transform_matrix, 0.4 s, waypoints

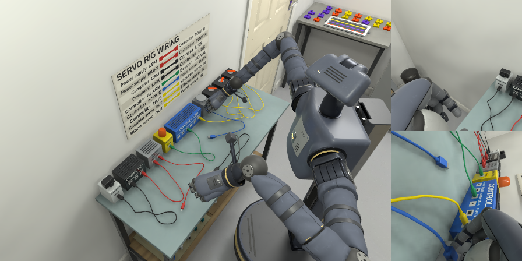R 458 -451 45, 47 -29 -83, 52 85 0, 7, tips 13 30 125, 16 59 127, 6 45 62, -10 43 56, -22 42 51. L 500 261 382, 22 -41 -88, -91 -42 -3, 9, tips 16 -30 124, 15 -64 125, 6 -43 74, -10 -40 66, -22 -39 59. Base. Camera 493 768 1172, 3 -68 -73, -100 -4 0
right matrix: -0.711 0.523 0.471 0.458 0.437 0.853 -0.287 -0.451 -0.551 0.002 -0.834 0.045; gripper: 0.007; thumb: 0.013 0.030 0.125; index: 0.016 0.059 0.127; middle: 0.006 0.045 0.062; ring: -0.010 0.043 0.056; little: -0.022 0.042 0.051
left matrix: 0.360 -0.906 0.221 0.500 -0.807 -0.421 -0.414 0.261 0.469 -0.030 -0.883 0.382; gripper: 0.009; thumb: 0.016 -0.030 0.124; index: 0.015 -0.064 0.125; middle: 0.006 -0.043 0.074; ring: -0.010 -0.040 0.066; little: -0.022 -0.039 0.059
base: 0.000 0.000 0.000

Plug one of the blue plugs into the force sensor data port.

right matrix: -0.693 0.536 0.482 0.448 0.434 0.844 -0.315 -0.419 -0.576 -0.009 -0.818 0.092; gripper: 0.014; thumb: 0.014 0.027 0.124; index: 0.015 0.067 0.126; middle: 0.006 0.044 0.067; ring: -0.010 0.040 0.061; little: -0.021 0.040 0.057
left matrix: 0.360 -0.906 0.221 0.500 -0.807 -0.421 -0.414 0.261 0.469 -0.029 -0.883 0.382; little: -0.021 -0.039 0.060
